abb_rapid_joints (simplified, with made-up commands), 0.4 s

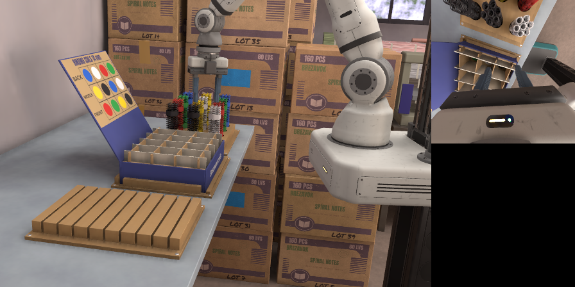R joints 28 20 117 1 43 48, 463 -212 182, 1 1 -100, -97 -23 -1, 53. Torso joints 544. Base. Camera 458 1178 447, -2 -96 -28, -100 1 4
MoveAbsJ [28.0,20.3,116.6,0.9,42.9,48.0], v10, fine, tool0;
g_MoveTo 52.8;
Set_torso [543.6];
Set_base [0.0,0.0,0.0];

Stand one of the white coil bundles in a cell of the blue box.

MoveAbsJ [37.4,22.1,113.7,-0.1,43.9,58.9], v300, fine, tool0;
Set_base [-0.1,0.0,0.0];
